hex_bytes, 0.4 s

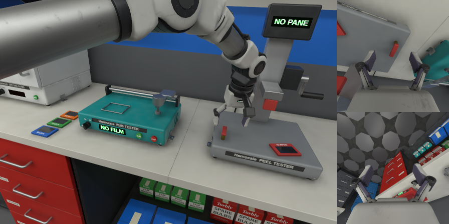R 485 183 -41, 0 100 0, -47 0 88, 96. L 224 325 567, 1 98 20, -100 1 3, 84. Camera 461, 2 46 89, 100 -4 0

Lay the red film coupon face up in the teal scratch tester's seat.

7FC7FD8038008008000009887D678A7909D54C01F9
